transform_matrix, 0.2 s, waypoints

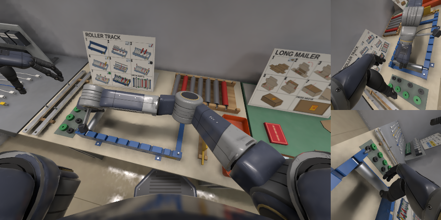R 419 339 87, 36 -2 -93, 18 98 5, 35, tips 13 22 124, 22 72 126, 4 72 125, -10 42 57, -22 41 51. L 414 450 264, 0 0 -100, -58 82 0, 96, tips 15 12 123, 21 -106 124, 4 -106 125, -13 -107 122, -28 -104 102. Base. Head 0 56. Camera 104 4 560, 56 0 -83, 0 -100 0
right matrix: -0.917 0.177 0.359 0.419 0.183 0.983 -0.017 0.339 -0.356 0.050 -0.933 0.087; gripper: 0.035; thumb: 0.013 0.022 0.124; index: 0.022 0.072 0.126; middle: 0.004 0.072 0.125; ring: -0.010 0.042 0.057; little: -0.022 0.041 0.051
left matrix: -0.816 -0.578 -0.001 0.414 -0.578 0.816 -0.001 0.450 0.001 -0.001 -1.000 0.264; gripper: 0.096; thumb: 0.015 0.012 0.123; index: 0.021 -0.106 0.124; middle: 0.004 -0.106 0.125; ring: -0.013 -0.107 0.122; little: -0.028 -0.104 0.102
base: 0.000 0.000 0.000
head: 0.001 0.978

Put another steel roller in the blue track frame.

right matrix: -0.917 0.178 0.357 0.429 0.184 0.983 -0.019 0.299 -0.355 0.048 -0.934 0.107; gripper: 0.034; thumb: 0.014 0.022 0.124; middle: 0.006 0.071 0.125; ring: -0.010 0.041 0.061; little: -0.021 0.040 0.055
left matrix: -0.807 -0.591 0.000 0.413 -0.591 0.807 0.000 0.448 0.000 0.000 -1.000 0.264
head: 0.002 0.978
